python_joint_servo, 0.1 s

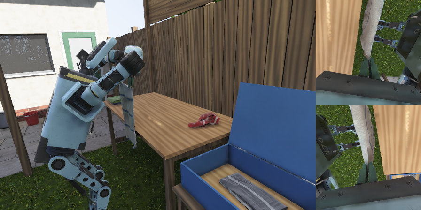R joints 154 35 -98 109 134 -97 -16, 363 -136 570, -17 0 -99, 99 0 -17, 4. L joints 154 32 -97 108 135 -96 -14, 359 113 570, -17 0 -98, -98 1 17, 5. Torso joints 420. Base. Camera -41 -1282 776, 45 85 -28, 87 -48 -6
right.servo_j([2.695, 0.618, -1.702, 1.906, 2.346, -1.695, -0.276])
right.gripper.move(0.004)
left.servo_j([2.690, 0.554, -1.691, 1.885, 2.361, -1.676, -0.252])
left.gripper.move(0.005)
torso.move(0.420)
base.move(0.000, 0.000, 0.000)

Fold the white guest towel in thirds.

right.servo_j([2.656, 0.629, -1.738, 1.961, 2.257, -1.621, -0.271])
left.servo_j([2.650, 0.567, -1.726, 1.940, 2.274, -1.606, -0.248])
left.gripper.move(0.004)
